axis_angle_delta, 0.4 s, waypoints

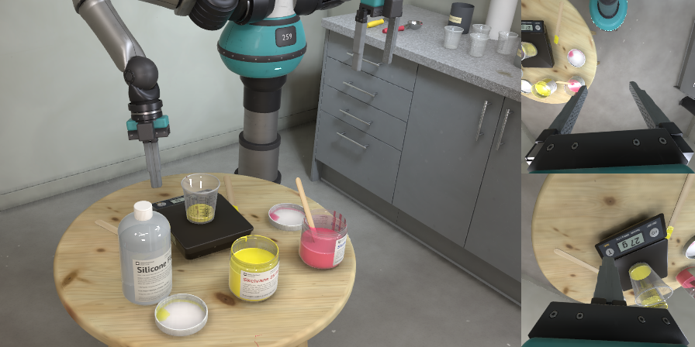R 202 -436 88, 27 -3 -96, 58 81 13, 0. L 400 -36 349, 0 0 -100, 0 100 0, 80. Camera 1187 -949 744, -68 55 -50, 60 80 5

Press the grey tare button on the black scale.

right position: 0.3 0.2 -0.9; rotation: -0.91 0.41 0.07 0.1
left position: 0.0 0.0 0.0
